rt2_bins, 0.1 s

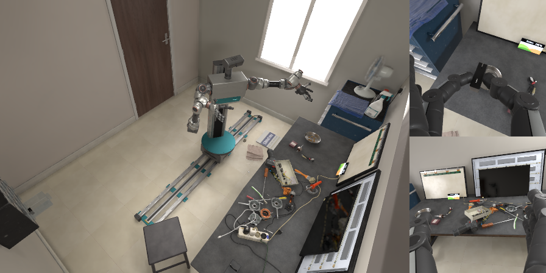R 569 -189 447, 72 69 -7, 69 -72 -5, 126, tips 0 -75 145, 23 74 147, 0 74 147, -23 74 147. L 487 618 406, 47 67 -57, 82 -57 -1, 11, tips 0 15 145, 23 -88 141, 0 -13 147, -23 -88 141. Base. Camera 1777 -741 1539, -66 21 -72, 26 96 4

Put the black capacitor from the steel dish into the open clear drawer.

0 128 128 128 128 128 128 0 128 128 128 128 128 128 128 128 128 128 128 128 126 127 131 128 128 130 255 128 128 128 128 128 128 128 128 128 128 128 128 128 128 128
